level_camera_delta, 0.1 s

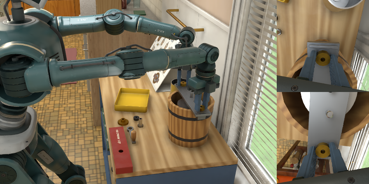R 238 579 999, 0 100 0, 86 0 51, 26. L 198 580 1203, 0 100 0, 100 0 1, 26. Base. Camera 786, 0 46 89, 100 -1 0

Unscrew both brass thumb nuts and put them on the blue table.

R501500500499444499474 L500500500500444500474 B500500500
